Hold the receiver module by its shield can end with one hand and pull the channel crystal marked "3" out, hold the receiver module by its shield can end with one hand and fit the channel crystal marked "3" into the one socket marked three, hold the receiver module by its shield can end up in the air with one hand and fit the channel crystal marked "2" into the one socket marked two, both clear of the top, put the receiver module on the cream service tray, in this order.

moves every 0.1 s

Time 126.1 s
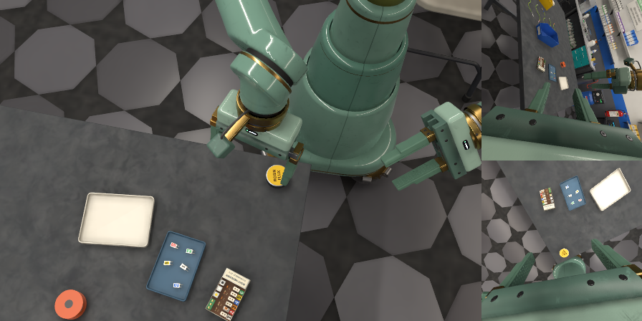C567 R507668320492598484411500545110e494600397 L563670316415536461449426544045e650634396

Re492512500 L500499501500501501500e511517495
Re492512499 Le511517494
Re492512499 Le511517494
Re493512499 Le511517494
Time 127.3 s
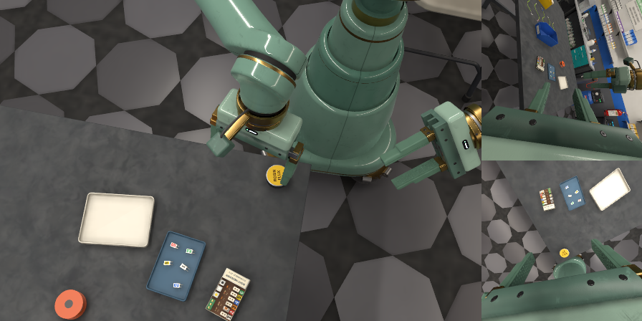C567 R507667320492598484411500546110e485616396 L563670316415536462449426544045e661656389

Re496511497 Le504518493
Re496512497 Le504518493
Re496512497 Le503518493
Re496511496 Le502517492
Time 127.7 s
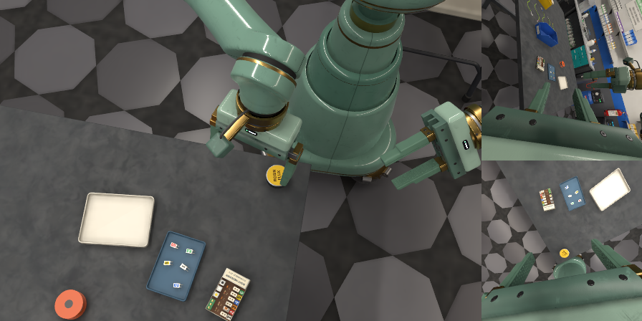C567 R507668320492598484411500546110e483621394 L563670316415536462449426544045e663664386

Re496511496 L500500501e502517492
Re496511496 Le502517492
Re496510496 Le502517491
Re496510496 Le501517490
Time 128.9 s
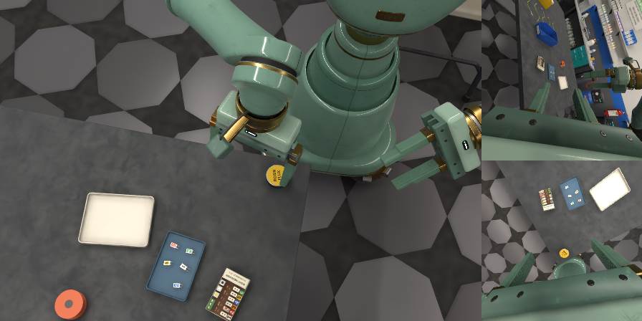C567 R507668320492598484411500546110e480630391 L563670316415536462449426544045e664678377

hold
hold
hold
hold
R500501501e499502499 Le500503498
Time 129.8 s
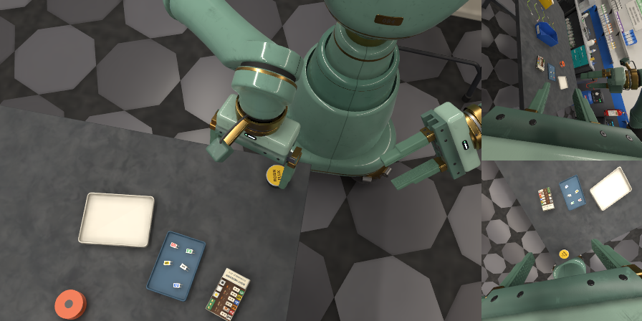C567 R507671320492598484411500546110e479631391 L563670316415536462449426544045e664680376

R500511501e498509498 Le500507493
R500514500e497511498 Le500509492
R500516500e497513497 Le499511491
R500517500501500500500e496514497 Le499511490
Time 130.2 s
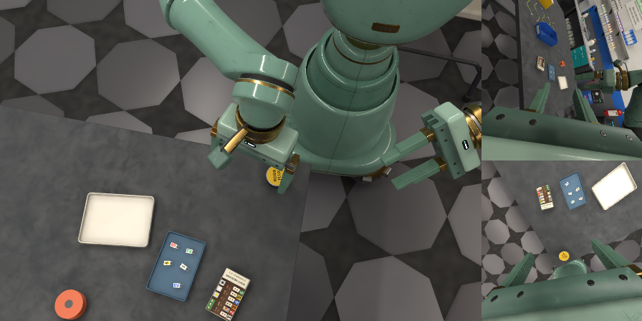C567 R507677320492599485411500546110e477636390 L563671316415536462449426544045e664684373

R500517501e496516497 Le499511488
R500519500e495517497 Le499511487
R500521500e495518497 Le499512486
R500521500e494519497 L500498501e498512486
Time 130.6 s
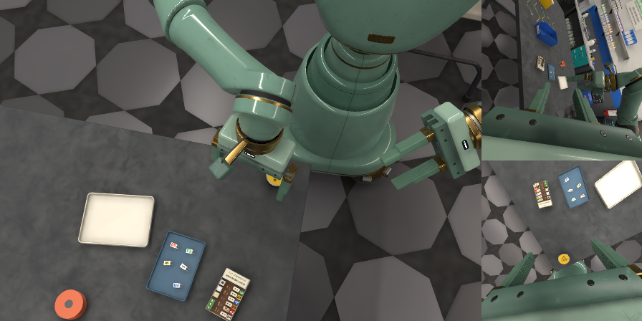C567 R507686319492599485411500546110e476643389 L563670316415536462449426544045e664689368

R500522501e494520497 Le498512485
R500522501e494520497 Le498511485
R500523501e494520497 Le498511485
R500523500e494520497 Le498511485
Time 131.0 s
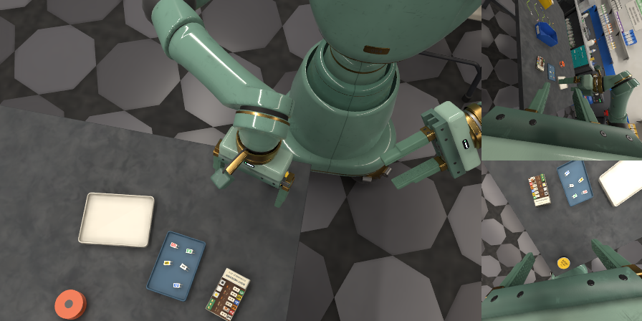C567 R507696319492599485411500546110e473651388 L563670316415536462449426544045e663694362

R500523500e494520496 L501500500e498510485
R500523501e494520496 Le498509484
R500522501e494520496 Le497509484
R500521501e494520496 L500500501e497509484
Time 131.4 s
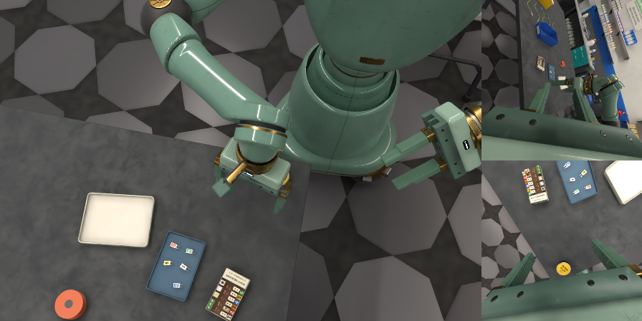C567 R507705319492599485411500546110e471660386 L563670316415536462449426544045e662698355

R500520500e494519496 Le497508484
R501520500e495519496 Le497508483
R501518501e494518496 Le496507483
R500516501e494517496 L500500500e496507483
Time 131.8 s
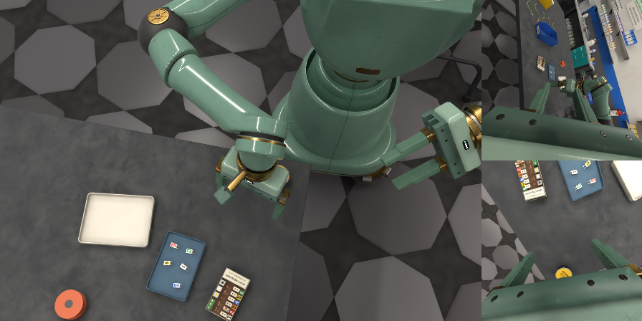C567 R507714319492599485411500546110e468668385 L563670316415535462449426544045e661701348

R500514501e495515496 Le496506485
R500513501e496513497 L500500501e497504488
R500511501e497510498 Le498503491
R500510501e497508498 L500500501e498503493
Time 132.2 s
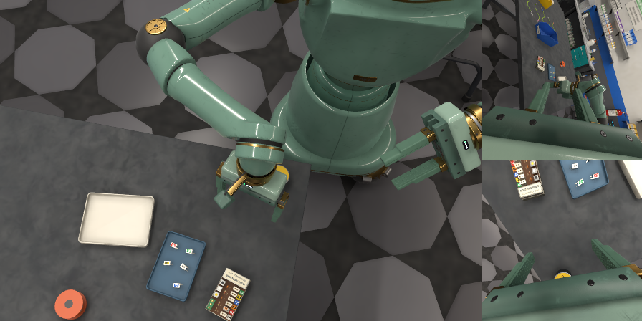C567 R507719320492599485411500546110e466673383 L563670316415535462450426544045e660703343

R500508501e498506499 L500501500e498502494
R500506500 Le499502496
R500503501
hold
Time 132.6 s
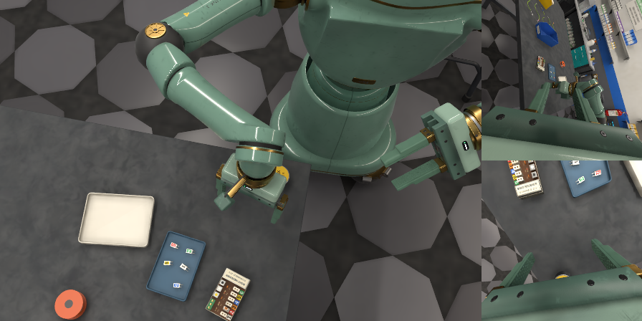C567 R507721320492599485411500546110e465675383 L563670316415535462449426544045e660704341

R500500501499500500500
hold
hold
hold
R499500492500500500470
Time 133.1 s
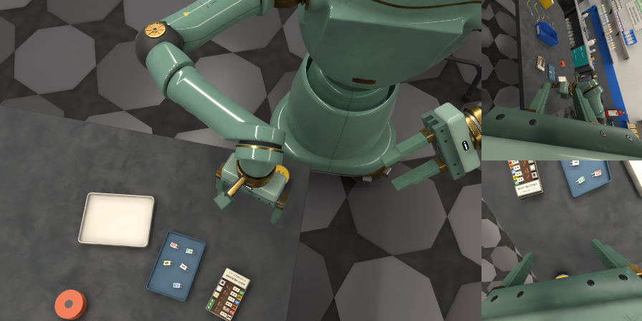C567 R507721320492598484411500546110e465675383 L563670316415535462450426544045e660704341

R498501480
R497503463
R495504450
R495504442
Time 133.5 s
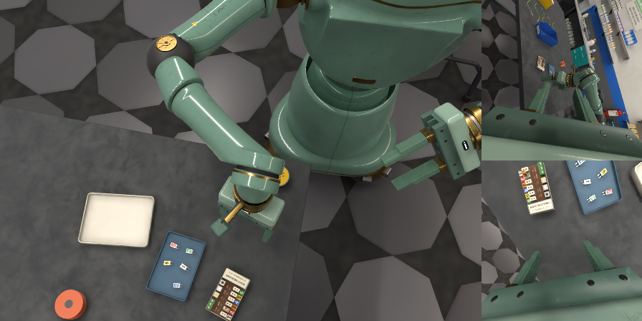C567 R505722306492599485411500546080e473677375 L563671316415535462449426544045e660704341

R495504443
R496503456
R497502472499499501500
R498500486
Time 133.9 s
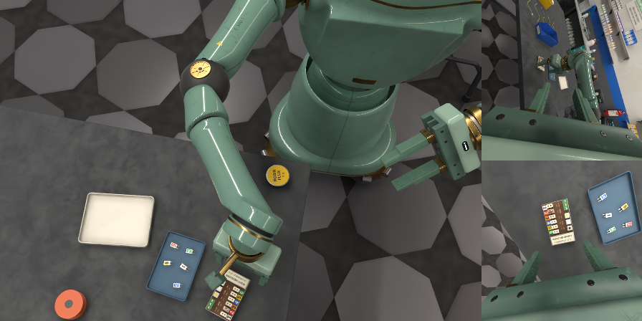C567 R503724287493599486411500546080e488679364 L563671316415535462449426544045e659704341

hold
hold
hold
hold
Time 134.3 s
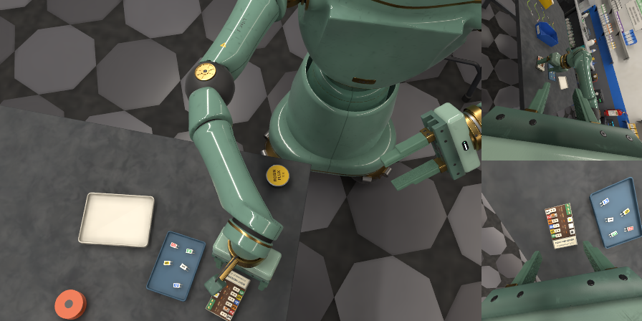C567 R503724286492599485411500545080e489679363 L563671316415535462450426544045e660704341

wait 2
R500499501
hold
R500498501
hold
R500499501
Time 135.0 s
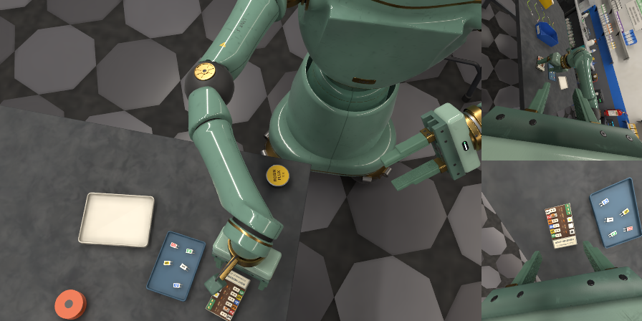C567 R503723286492599485411500545080e489679363 L563671316415535462450426544045e660704341

R500501501500501500489
R498507501
R496514500
R494518500
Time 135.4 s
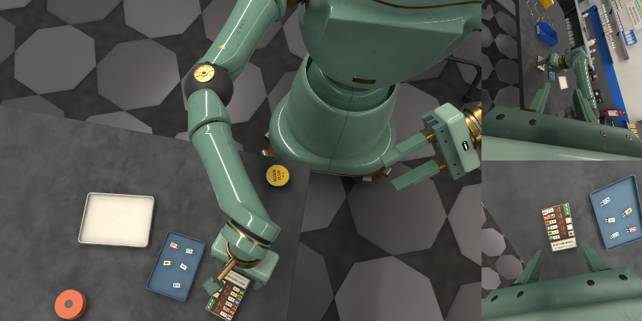C567 R502728286492599485411500546069e489680364 L563671316415535462450426544045e660704341

R495519499499500500500
R497515499
R499511499
R500507500
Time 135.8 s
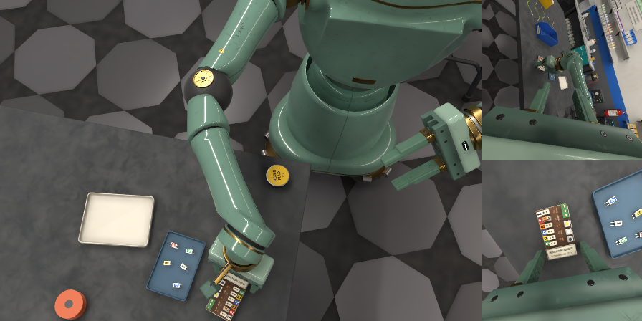C567 R501734285492598484411500546069e488684364 L563671316415535462450426544045e660704341

R500504500
hold
hold
R501499501500500500474
hold
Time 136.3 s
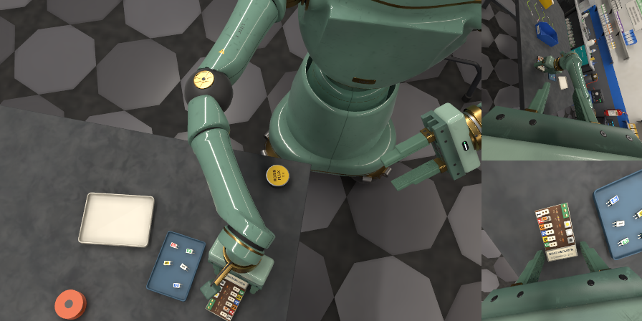C567 R501735285492598484411500546069e488684364 L563671316415535462450426544045e660704341

hold
hold
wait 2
R500493500 L492503497
R500486501500501499500 L482507492
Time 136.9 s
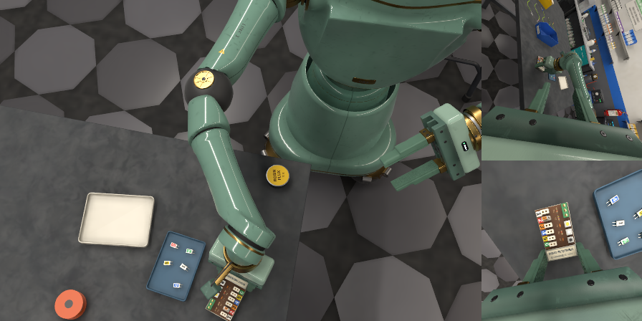C567 R501734285492598484411500546054e489684364 L562671316415535462450426544045e659705341

R503474502497505496500 L467513484
R507464504494510492500 L455517477
R511458506491518486500 L447520474
R516457508490524479500 L445522473
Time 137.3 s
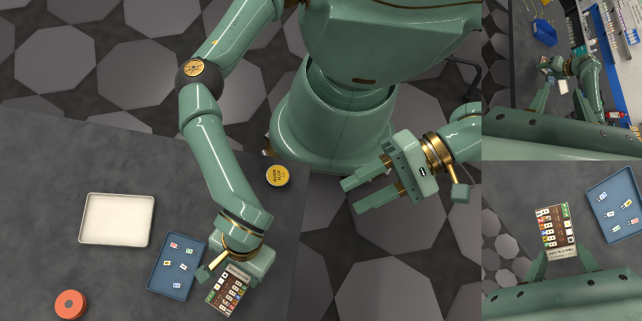C567 R503721286500597477420513558054e483679367 L545678307415536462449426544045e644707341

R519456510489528474500e469487523 L446522473
R520455510490529472500 L449520475
R519457510492527471500 L461515481
R517459509494524472500 L475509487499499500500
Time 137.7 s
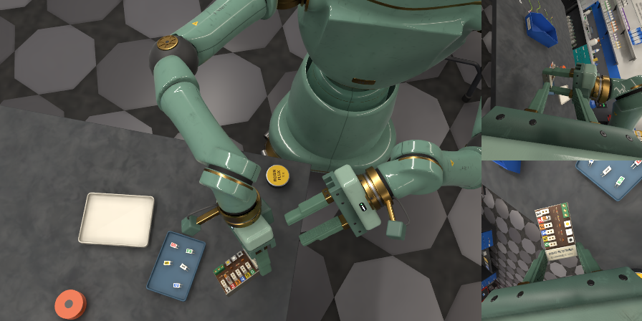C567 R511703290523588459460547579054e472675376 L524687296415536463449426544045e627707342

R513468508496518478500 L489503494
R509479505498511485500 L497500498
R505490502499505492500
R502496501
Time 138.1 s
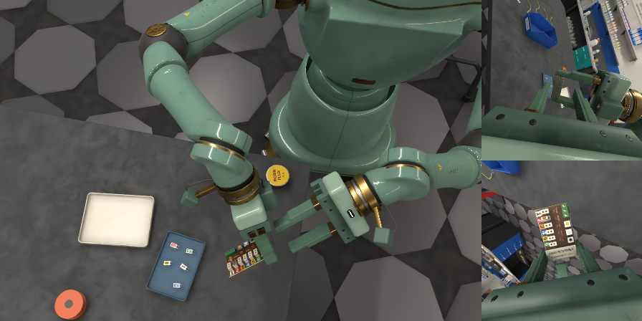C567 R515694292535580451487556582054e467674381 L521688294415536462449426544045e624706343

L500499501500500500500
hold
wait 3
L501498501
hold
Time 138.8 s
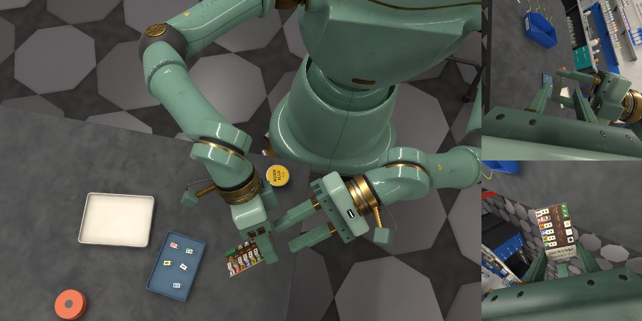C567 R515694292535580451487556582054e467674381 L521688294415536462449426544045e624706343

R500499501
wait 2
L495504497500500500489
L489508493
L485510491501500500500
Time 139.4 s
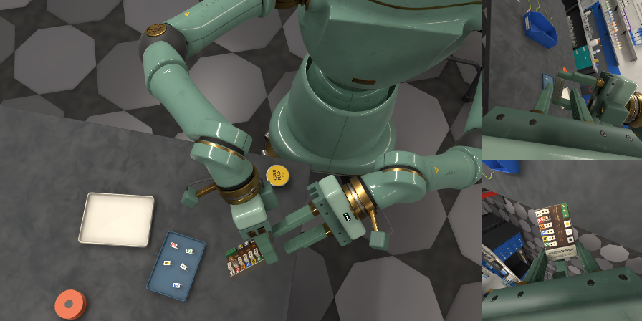C567 R515694292535580451487556582054e467674381 L519689293415536462449426544034e622705343

L485509491
L487507493500500500500
L489504496
L493502498
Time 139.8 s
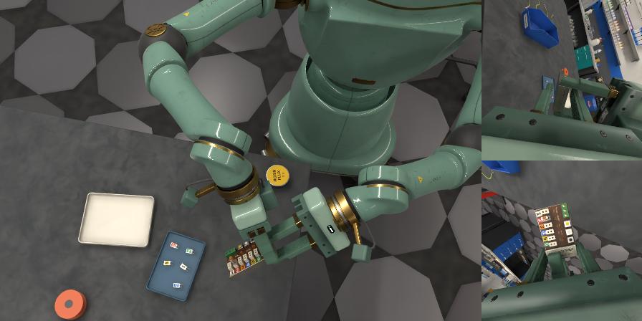C567 R515694292535580451487556582054e467674381 L514693290415537462449426543034e617703345

L496501499
hold
hold
hold
L501499501500500500466
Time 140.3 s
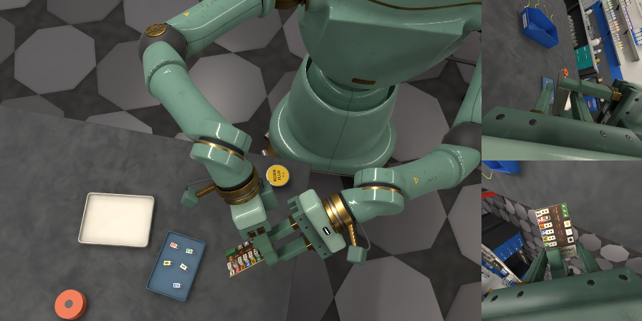C567 R515694292535580451487556582054e467674381 L512693289415537462449426544034e615703345

hold
hold
hold
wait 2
R500499501499500500516
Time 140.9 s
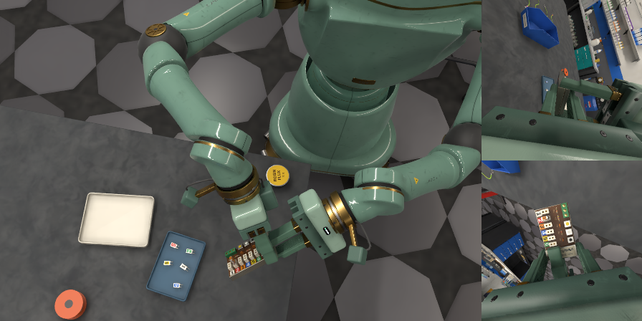C567 R515694292535580451487556582054e467674381 L512693289415537462449426543019e616703345

hold
R500500501500500500500
hold
R499497502
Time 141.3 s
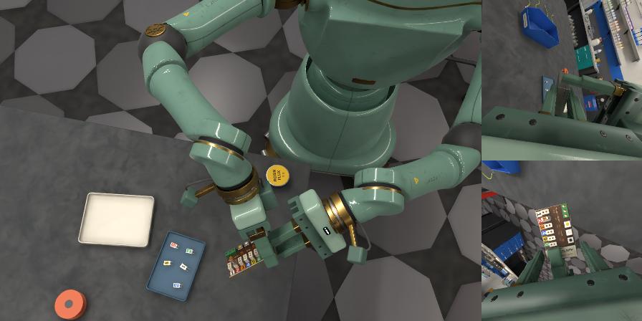C567 R515694292535579450487557581070e467674381 L512694289415537462449426543019e616703345

R495492505
R487488506500500499500
R477486505501498497500
R469489500502496494460
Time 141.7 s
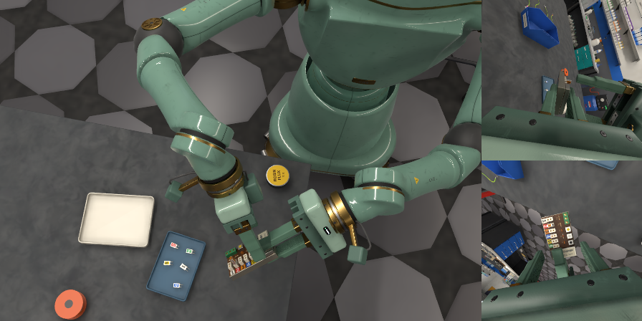C567 R508689294538579452487556582070e465673383 L512693289415537462449426543019e616703345

R466495492502495491460
R470501488501495491460
R478503490501496493500
R487501494500497496500
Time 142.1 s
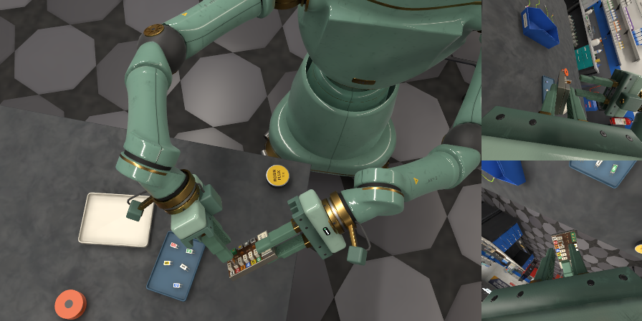C567 R497689290550575456488556582028e467675381 L512694289415537462449426543019e616703345

R495500498500499498500
hold
hold
hold
hold
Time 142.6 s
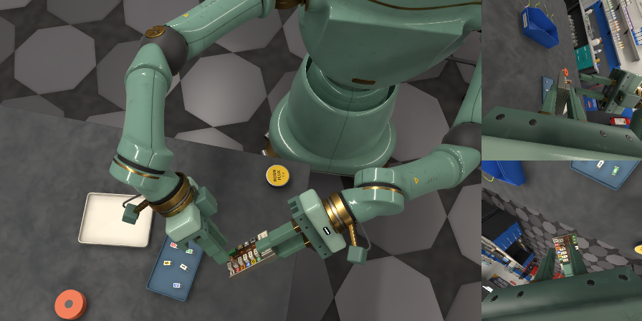C567 R496690289551574457489556582028e467675381 L512693289415537462449426543019e616703345

R503504498500500500492
R506508495
R507510494
R506508495499500501500
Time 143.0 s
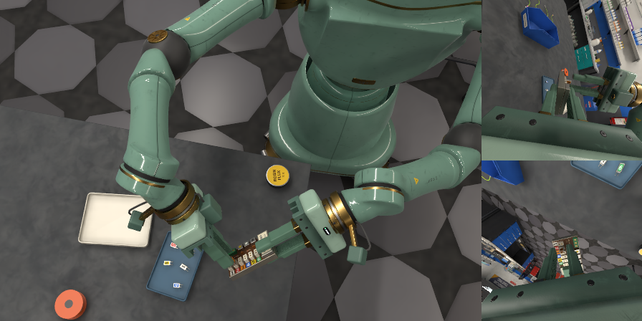C567 R498693287551574457488556582020e468677379 L512694289415537462449426543019e616703345

R505505497
R504502499
R502501500
hold
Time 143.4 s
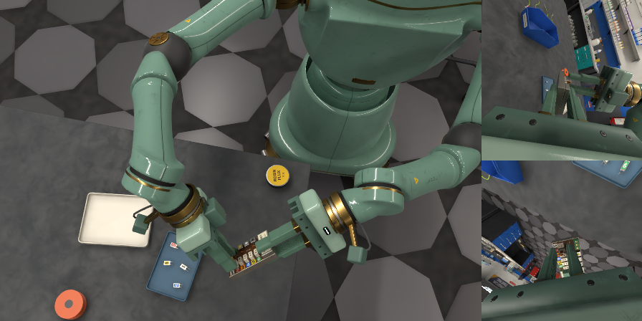C567 R499695286551574456488556582020e469677379 L512693289415537462449426543019e616703345

hold
R500499501500501500480
hold
R500499501500500500500
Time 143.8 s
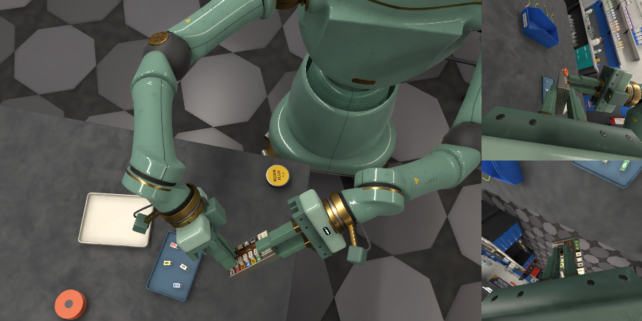C567 R499695286551574456489556582009e469677379 L512694289415537463449426544019e616703345

hold
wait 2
R499497502
R497495504501500500500
R495493505
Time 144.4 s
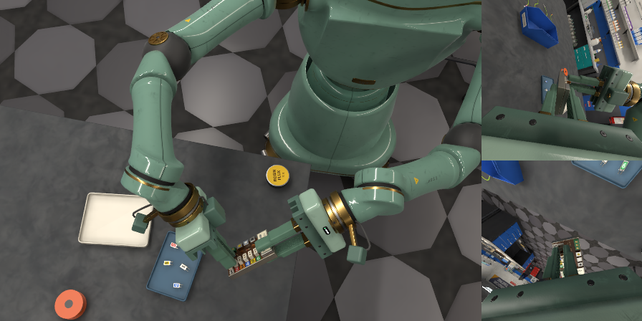C567 R498694287551574456489556582009e469677379 L512693290414536463450426544019e616703345

R494491506
R493489507
R494489507
R498491506
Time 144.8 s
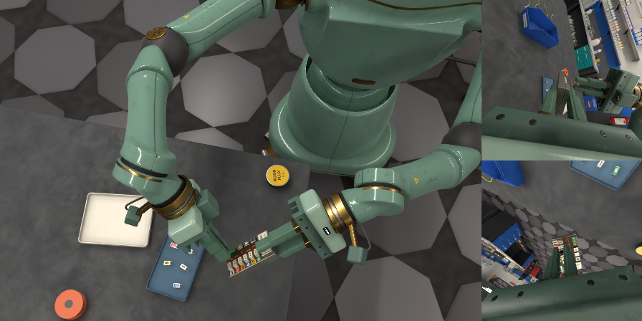C567 R496691289551574457489556582009e468676380 L512693289415537462449426543019e616703345

R502493505
R507499502
R511505498
R510508496
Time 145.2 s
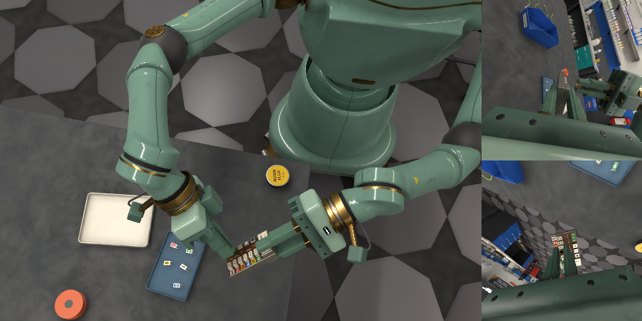C567 R498690290551575457488556582009e467676380 L512693289415537462449426543019e616703345

R506506497
hold
hold
hold
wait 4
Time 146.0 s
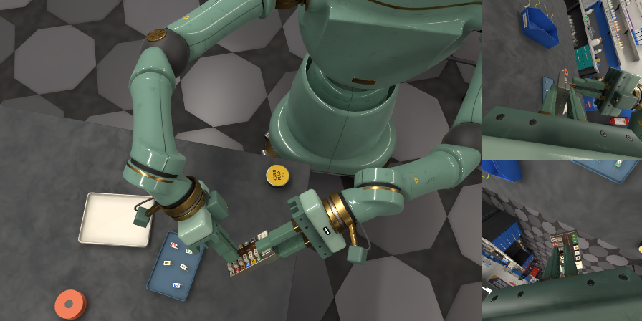C567 R500692289551575457489556582009e468676380 L512694289415537462449426543019e616703345

R500498501499500501509
hold
R501498500
R502500500500500500509
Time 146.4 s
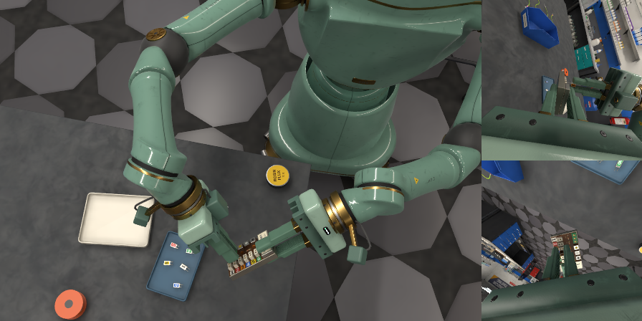C567 R500692289550575456488556582009e468676380 L512693289415537462449426543019e616703345

hold
hold
hold
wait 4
R501500500
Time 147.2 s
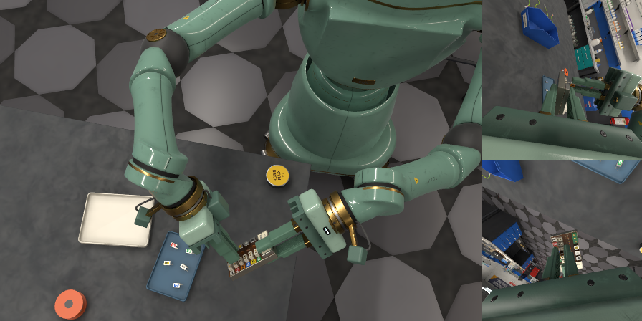C567 R500692288550575456488556582010e468676380 L512694289415537462449426543019e616703345

R501500499
R501501499
R502501500
hold
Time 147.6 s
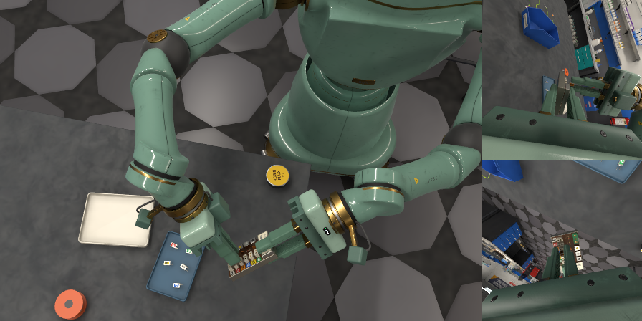C567 R500693288550575456488556582010e468677379 L513694289415537462448426543019e616703345

hold
hold
R501500500500500500490
hold
R502501500500499500500
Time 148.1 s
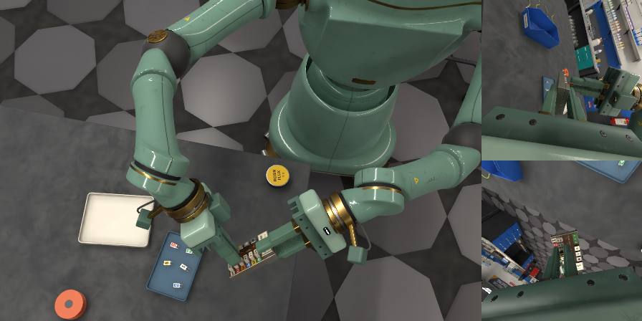C567 R500693288550575456488556582009e468677379 L513694289415537462448426543019e616703345

R502502499
R503503499500499499500
R504504498
R505505498
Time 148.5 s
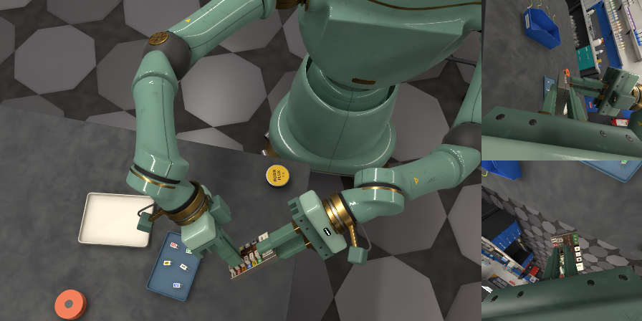C567 R501694287551574457488556582009e469677379 L513694289416538461447427543019e616703345

R505506497500500499500
R505506497
R505505498
R504504499
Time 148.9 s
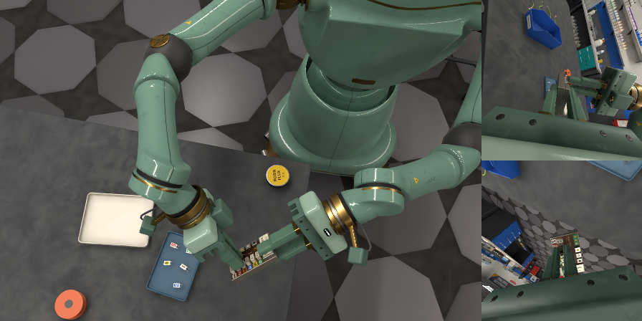C567 R502695286552574457489556582009e469678378 L513695288417539461446427542019e616702345

hold
hold
R500498502500500501500
R497494505
R497494505500500501500
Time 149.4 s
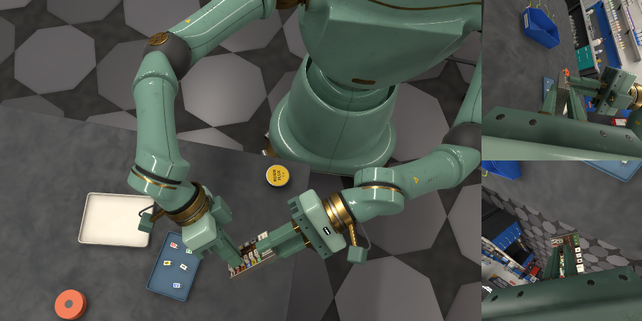C567 R501694287551574456488556582009e469678379 L512693289415537462448426543019e616703345

R498496503500500501500
hold
hold
hold
R500498501500500500515
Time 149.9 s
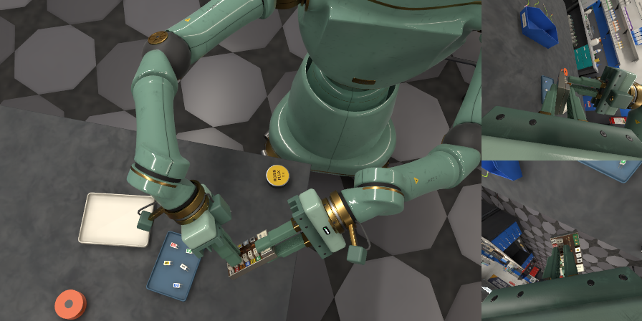C567 R501693287551574457488556582009e469677379 L512693289415536463449426544019e616703345

hold
hold
hold
R498497502
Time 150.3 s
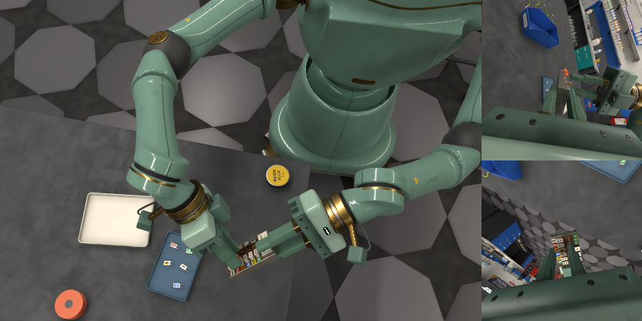C567 R501693288551574457488556582024e469677379 L512694289415537462449426543019e616703345

R494493504
R487490507499498502500
R482489509497494506500
R480494510495486511500
